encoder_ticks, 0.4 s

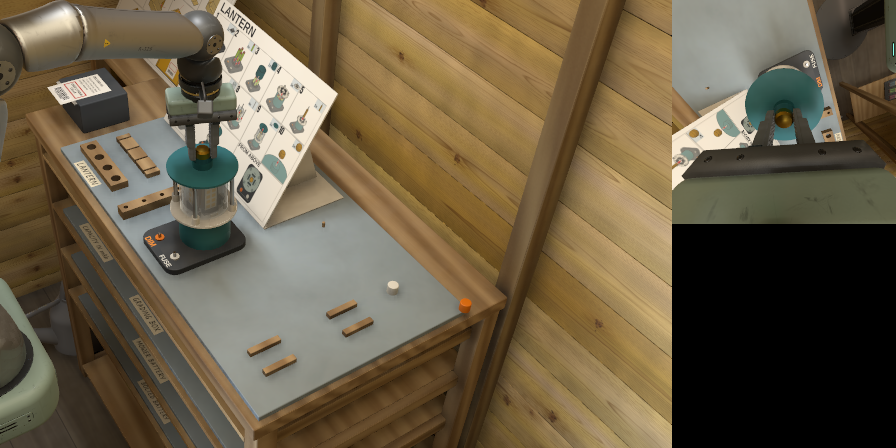R joints 11 10 22 101 -4 69 121, 486 68 220, 0 0 -100, -95 32 0, 26. Torso joints 516. Camera -62 -975 1100, 48 58 -66, 81 -58 8
2170,2164,2299,3199,2002,2837,3427,26,516

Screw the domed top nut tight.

2119,2161,2241,3200,2013,2836,3891,20,516
